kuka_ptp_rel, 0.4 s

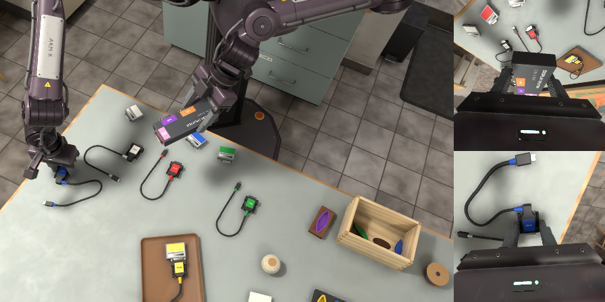R joints -17 109 -24 85 -49 22 -62, 334 -619 834, -1 2 -100, -45 -89 -1, 38. L joints 120 -8 -99 94 -47 10 130, 377 -265 1050, 15 -50 -85, 95 30 0, 66. Torso joints 701. Camera 926 -417 1895, -45 21 -87, 26 96 10

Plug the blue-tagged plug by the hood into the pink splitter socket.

R: PTP_REL {A1 4.81, A2 2.77, A3 -3.61, A4 2.00, A5 -0.76, A6 1.71, A7 0.59}
R: GRIP(0.5)
L: PTP_REL {A1 0.02, A2 0.11, A3 0.03, A4 0.18, A5 0.00, A6 -0.07, A7 0.05}
L: GRIP(56.2)
